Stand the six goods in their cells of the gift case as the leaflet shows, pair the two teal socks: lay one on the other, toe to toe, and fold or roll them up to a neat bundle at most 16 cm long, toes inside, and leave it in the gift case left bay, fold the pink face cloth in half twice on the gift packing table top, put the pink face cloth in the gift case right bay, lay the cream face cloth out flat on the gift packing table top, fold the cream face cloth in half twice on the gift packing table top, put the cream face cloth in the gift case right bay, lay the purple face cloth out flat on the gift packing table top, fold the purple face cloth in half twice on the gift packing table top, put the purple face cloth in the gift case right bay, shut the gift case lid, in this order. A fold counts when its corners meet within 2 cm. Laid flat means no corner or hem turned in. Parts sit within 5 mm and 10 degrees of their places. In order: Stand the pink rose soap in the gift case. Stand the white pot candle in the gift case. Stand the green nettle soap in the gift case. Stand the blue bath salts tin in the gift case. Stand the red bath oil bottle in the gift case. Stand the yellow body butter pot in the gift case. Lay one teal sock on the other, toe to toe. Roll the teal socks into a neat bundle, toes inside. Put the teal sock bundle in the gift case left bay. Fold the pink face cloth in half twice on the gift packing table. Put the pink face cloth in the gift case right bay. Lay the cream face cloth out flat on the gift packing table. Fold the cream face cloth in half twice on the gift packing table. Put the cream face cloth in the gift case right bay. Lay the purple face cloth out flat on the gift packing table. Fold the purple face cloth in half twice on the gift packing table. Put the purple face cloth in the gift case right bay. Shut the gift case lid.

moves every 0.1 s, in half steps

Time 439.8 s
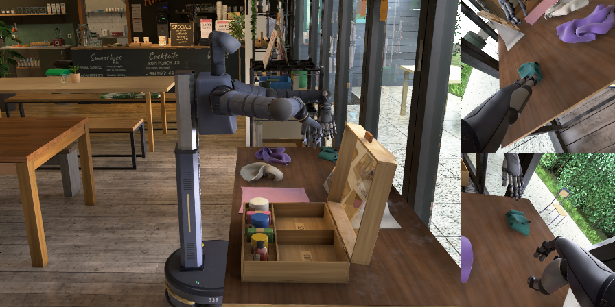C517 R589648776500600500588500547040t515519624i523574626m506574625r490540566l478539559e546590686 L622666874500599512503488599029t553395574i527356597m504346602r482355597l460378585e550616902

L509546518504512499500
L508554502502510501500l500500501
L506554494502508501500
L503544484t501500500
L501530475501502498500
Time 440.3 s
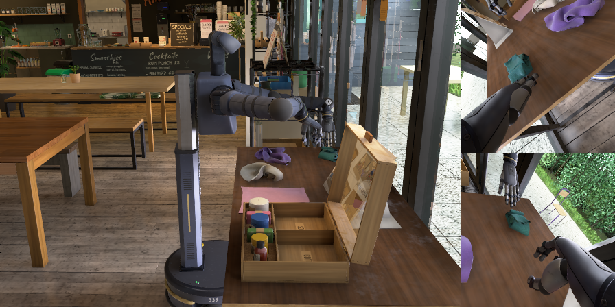C517 R589648776500600500588500547040t515519624i523574626m506574625r490540566l478539559e546590686 L624678875501599514512486598030t556396574i527356597m504346602r482355597l460377585e553619894

L499516475
L498506479t497499500l500500499
L498502487
hold
Lt501500500
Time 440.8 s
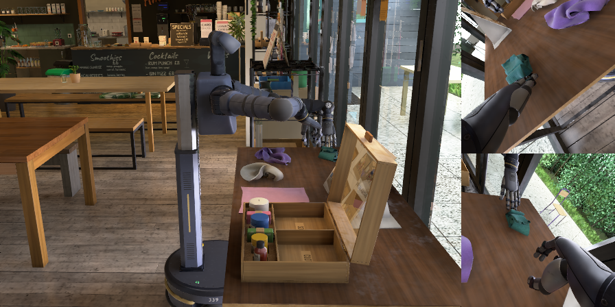C517 R589648776500600500588500547040t515519624i523574626m506574625r490540566l478539559e546590686 L624681870502599514512486598029t555395574i527356597m504346602r482355597l460378585e553621893

Lt501501500
hold
L501498498t501500500
L499498496t499499500
L499496491
